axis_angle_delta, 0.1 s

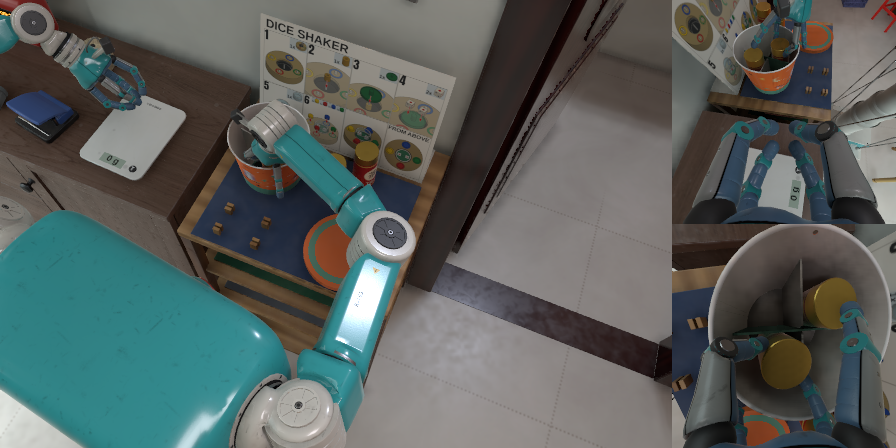R 506 92 126, 26 24 -94, 67 -75 -1, 47, tips 0 -31 122, 78 0 121, 0 30 123, -85 0 117. L 418 353 240, 21 -67 -71, -53 -69 50, 20, tips 0 17 123, 17 0 123, 0 -17 123, -17 0 124. Camera -47 -351 1150, 41 21 -88, 51 -86 3

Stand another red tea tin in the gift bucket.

right position: 0.0 0.0 -0.5; rotation: -0.80 0.59 0.06 0.2; gripper: 5.0; thumb: 0.0 -0.3 0.0; index: 0.0 0.0 0.0; middle: 0.0 0.3 0.0; ring: -0.1 0.0 0.0
left position: 0.0 0.0 0.0; gripper: 2.0; index: 0.0 0.0 0.0; middle: 0.0 0.0 0.0; ring: 0.1 0.0 0.0
